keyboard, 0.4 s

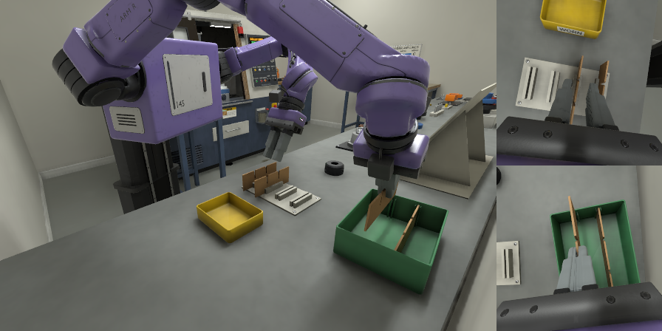R 253 221 403, 33 88 35, 73 0 -68, 2. L 60 227 614, -36 87 -32, -66 0 75, 24. Base. Camera 1196, -1 38 92, 100 3 0

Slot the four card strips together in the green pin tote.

R> d1 f10 w1 x2 L> f8
